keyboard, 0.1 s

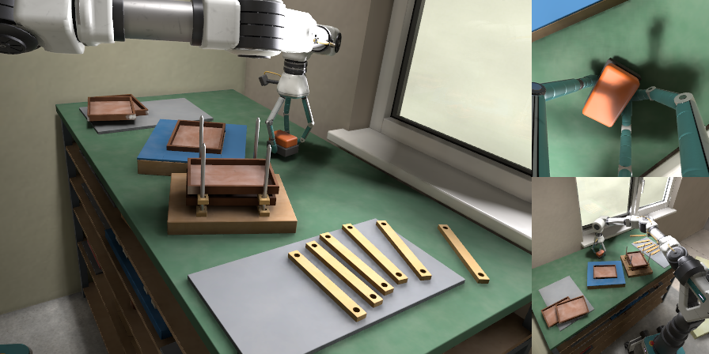R 95 462 1145, 0 100 0, 76 0 65, 36, tips 0 -42 199, 5 15 195, -5 15 194. Base. Camera 1290, 4 44 90, 100 -8 0

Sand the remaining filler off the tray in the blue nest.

> a2 r12 e3 x15
